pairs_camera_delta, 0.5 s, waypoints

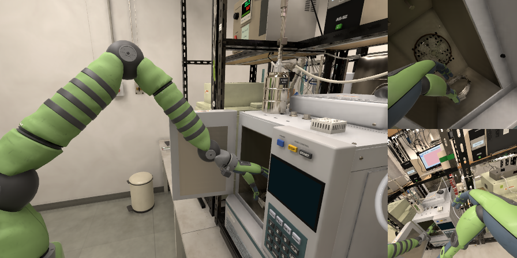R 21 -162 64, 3 42 91, 100 -5 -2, 118, tips 15 -28 141, 23 110 144, 6 110 144. L 232 240 658, 35 90 26, -93 36 1, 67, tips 15 -31 147, 24 -113 144, 5 -113 145. Camera 1363, -1 -97 -25

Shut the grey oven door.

R: position x=-1 y=+0 z=-1 rotation rx=+0.0 ry=+0.0 rz=-0.1 | L: position x=-125 y=-39 z=-39 grip=-1 thumb thumb_x=+0 thumb_y=-2 thumb_z=+0 index index_x=+0 index_y=-2 index_z=-1 middle middle_x=+1 middle_y=-2 middle_z=-1
